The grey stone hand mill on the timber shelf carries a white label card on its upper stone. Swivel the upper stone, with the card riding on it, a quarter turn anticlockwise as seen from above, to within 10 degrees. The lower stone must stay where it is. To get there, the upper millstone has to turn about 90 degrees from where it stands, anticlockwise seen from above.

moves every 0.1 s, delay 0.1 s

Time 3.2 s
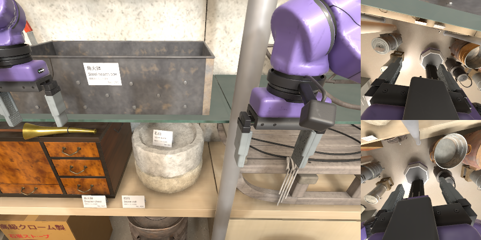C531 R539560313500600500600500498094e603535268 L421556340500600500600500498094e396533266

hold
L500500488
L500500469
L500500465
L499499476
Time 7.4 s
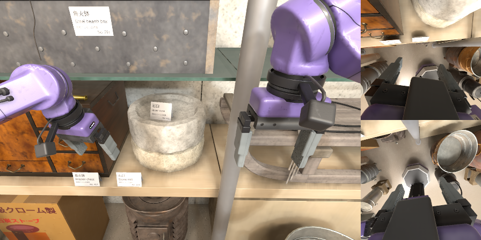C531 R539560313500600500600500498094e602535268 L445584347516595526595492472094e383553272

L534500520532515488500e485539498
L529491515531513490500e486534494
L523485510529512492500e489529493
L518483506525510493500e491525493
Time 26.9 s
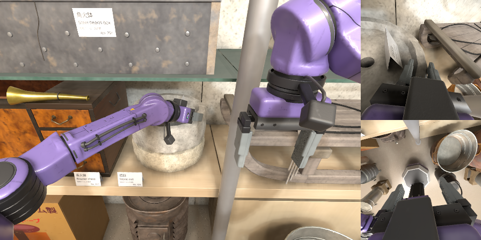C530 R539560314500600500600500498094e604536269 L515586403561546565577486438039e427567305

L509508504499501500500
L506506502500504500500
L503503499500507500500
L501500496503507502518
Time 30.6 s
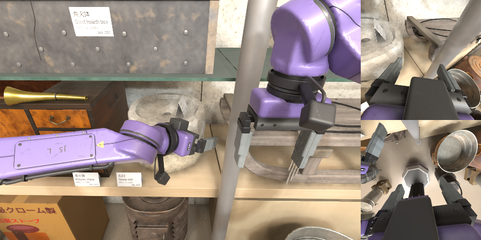C530 R539560313500600500600500498094e603535268 L513577359560541569576497436094e402553290

hold
hold
hold
hold
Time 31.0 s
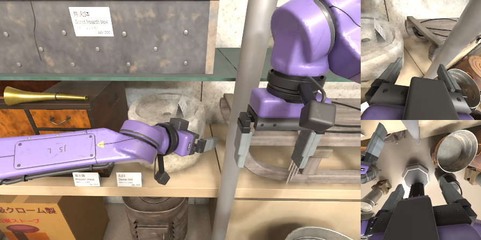C531 R539560313500600500600500498094e603535268 L513577359560541569576497436094e402553290

done
